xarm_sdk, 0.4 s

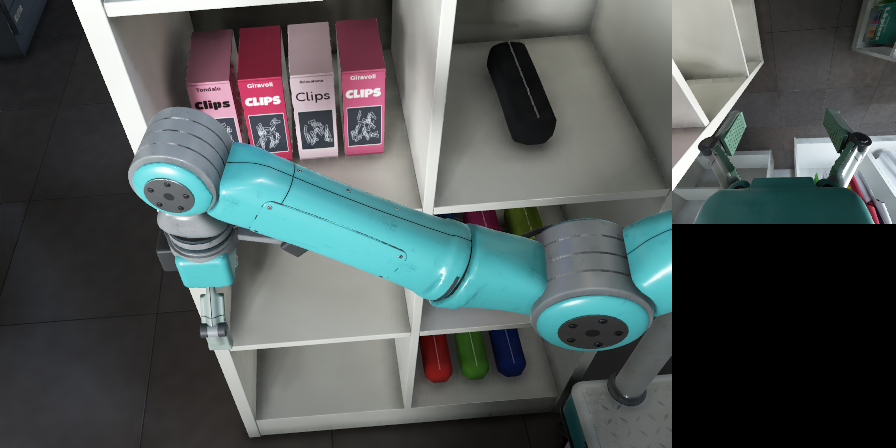R 1003 -135 77, 2 -1 -100, 2 100 -1, 96. Camera 873 266 700, -1 -63 -78, -100 7 -5
arm.set_servo_cartesian([1003.0, -135.3, 77.2, -179.3, 1.2, 178.8])
arm.set_gripper_position(850)

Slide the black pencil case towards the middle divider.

arm.set_servo_cartesian([946.9, -153.0, 72.5, -176.4, 10.9, 168.7])
